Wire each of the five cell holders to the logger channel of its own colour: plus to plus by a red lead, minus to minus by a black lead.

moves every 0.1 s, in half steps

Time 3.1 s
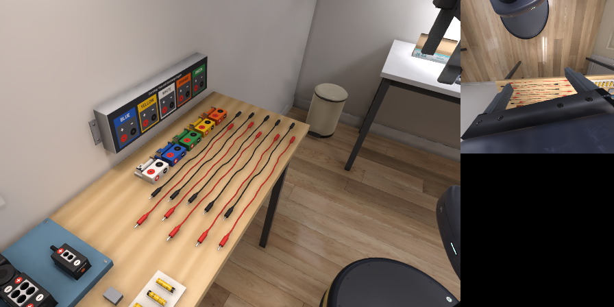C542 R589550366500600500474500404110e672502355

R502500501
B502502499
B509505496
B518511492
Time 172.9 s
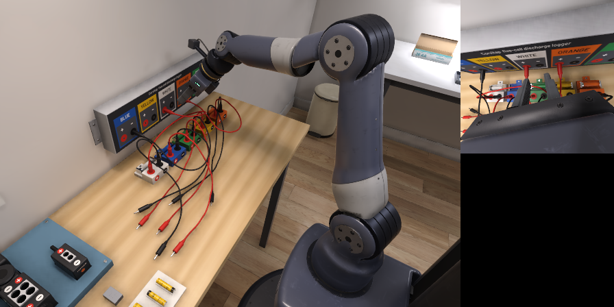C542 R470621443440578517526500597030e556547373

R511510391500462500500
R511512391498462499500
R511512391498462499500
R510512393500464500500
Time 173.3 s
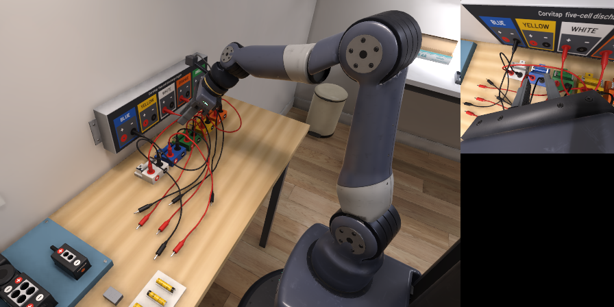C542 R472624419438578499498500600030e561543365

R511514391500462500500
R511512391498462499500
R512512392498462499500
R512512392498462499500
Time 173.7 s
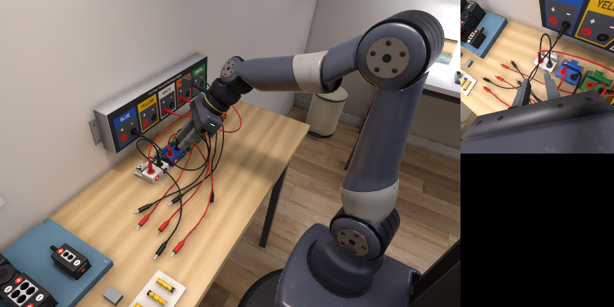C542 R474627395441579482470500595030e565541357

R511512394498462499500
R509512395500464500500
R511512391500462500500
R511512394498462499500
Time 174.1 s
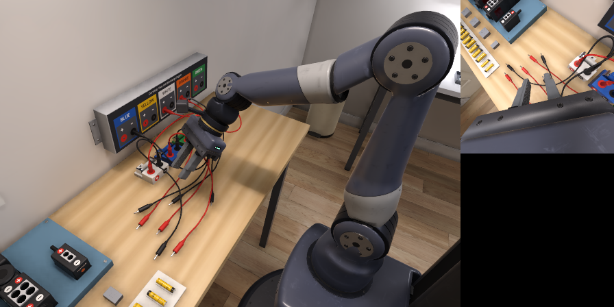C542 R477630371449579466444499583030e567540352

R510512396498464499500
R510516396500464500500
R509524397500462500500
R507544410498462499500
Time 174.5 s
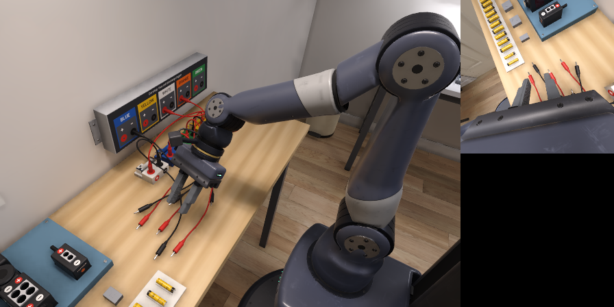C542 R479634348460579453423500564030e567540349

R508562429498466499500
R505566459500472500500
R503560483500478500500
R502544497498488499500
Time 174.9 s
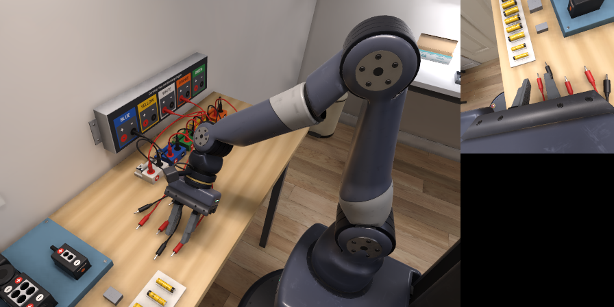C542 R479648340471579446412500548030e555542352

R502530501
R503516504500498500500
R502508501
hold
